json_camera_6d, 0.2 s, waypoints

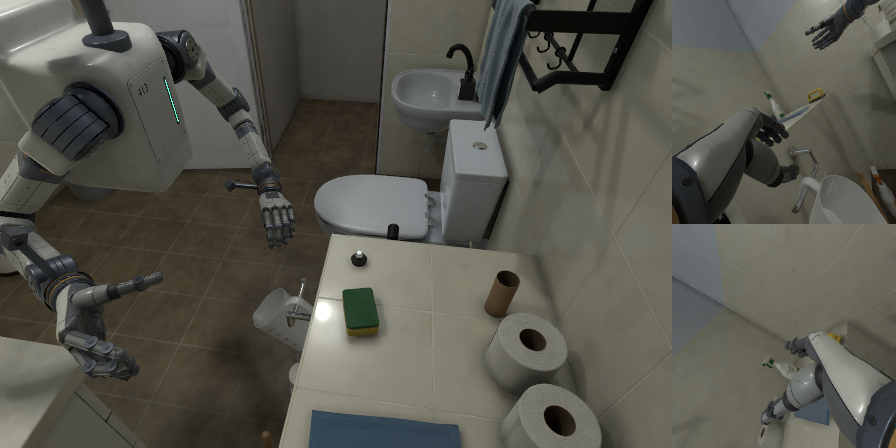R -252 116 495, 98 -13 -13, 0 68 -74, 96, tips 15 -12 123, 21 106 124, 4 106 125, -13 107 122, -28 104 102. L -157 46 964, 12 99 -9, -28 12 95, 44, tips 15 -17 125, 21 -76 125, 4 -76 125, -12 -77 122, -27 -79 109. Camera 1433, -1 -74 -68
{"right": {"position": [-0.252, 0.116, 0.495], "rotation": [-0.185, -0.723, -0.666, -0.003, 0.678, -0.735], "gripper": 0.096, "thumb": [0.015, -0.012, 0.123], "index": [0.021, 0.106, 0.124], "middle": [0.004, 0.106, 0.125], "ring": [-0.013, 0.107, 0.122], "little": [-0.028, 0.104, 0.102]}, "left": {"position": [-0.157, 0.046, 0.964], "rotation": [-0.953, 0.087, -0.290, -0.279, 0.116, 0.953], "gripper": 0.044, "thumb": [0.015, -0.017, 0.125], "index": [0.021, -0.076, 0.125], "middle": [0.004, -0.076, 0.125], "ring": [-0.012, -0.077, 0.122], "little": [-0.027, -0.079, 0.109]}}

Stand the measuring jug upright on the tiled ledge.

{"right": {"position": [-0.252, 0.116, 0.495], "rotation": [-0.185, -0.723, -0.666, -0.002, 0.678, -0.735], "gripper": 0.096, "thumb": [0.015, -0.012, 0.123], "index": [0.021, 0.106, 0.124], "middle": [0.004, 0.106, 0.125], "ring": [-0.013, 0.107, 0.122], "little": [-0.028, 0.104, 0.102]}, "left": {"position": [-0.177, 0.086, 0.994], "rotation": [-0.977, 0.183, -0.107, -0.109, -0.003, 0.994], "gripper": 0.044, "thumb": [0.015, -0.017, 0.125], "index": [0.021, -0.077, 0.125], "middle": [0.004, -0.076, 0.125], "ring": [-0.012, -0.077, 0.122], "little": [-0.027, -0.079, 0.109]}}
